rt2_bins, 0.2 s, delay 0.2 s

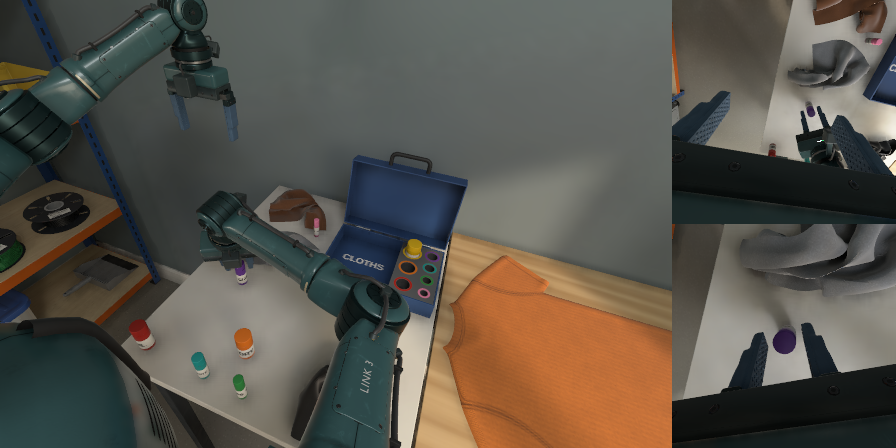R 480 120 61, 29 18 -94, 52 -86 0, 38. L 595 229 309, 0 0 -100, 0 -100 0, 110. Base. Camera 78 -235 605, 73 24 -64, 35 -93 5

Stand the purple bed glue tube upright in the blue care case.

0 128 127 129 128 128 128 186 128 128 128 128 128 128 0 128 128 128
